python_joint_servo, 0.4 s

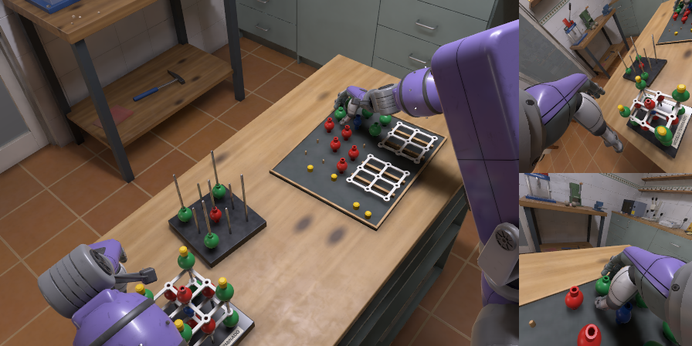R joints 97 85 -111 69 27 -17 121, 461 -695 38, 44 1 -90, 40 -90 18, 47, tips 14 16 124, 24 78 125, 6 78 126, -10 40 66. L joints 103 25 -45 62 76 -86 -24, 645 132 277, 0 0 -100, -62 79 0, 96, tips 15 12 123, 21 -106 124, 4 -106 125, -13 -107 122. Torso joints 458. Base. Camera 246 419 978, 28 -63 -73, -93 -35 -6
right.servo_j([1.684, 1.478, -1.944, 1.197, 0.466, -0.304, 2.108])
right.gripper.move(0.047)
right.move_thumb(0.014, 0.016, 0.124)
right.move_index(0.024, 0.078, 0.125)
right.move_middle(0.006, 0.078, 0.126)
right.move_ring(-0.010, 0.040, 0.066)
left.servo_j([1.797, 0.442, -0.792, 1.074, 1.321, -1.494, -0.416])
left.gripper.move(0.096)
left.move_thumb(0.015, 0.012, 0.123)
left.move_index(0.021, -0.106, 0.124)
left.move_middle(0.004, -0.106, 0.125)
left.move_ring(-0.013, -0.107, 0.122)
torso.move(0.458)
base.move(0.000, 0.000, 0.000)

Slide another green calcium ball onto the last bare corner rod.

right.servo_j([1.686, 1.478, -1.944, 1.197, 0.467, -0.305, 2.106])
right.gripper.move(0.033)
right.move_thumb(0.015, 0.022, 0.124)
right.move_index(0.024, 0.070, 0.125)
right.move_middle(0.006, 0.069, 0.126)
right.move_ring(-0.010, 0.041, 0.065)
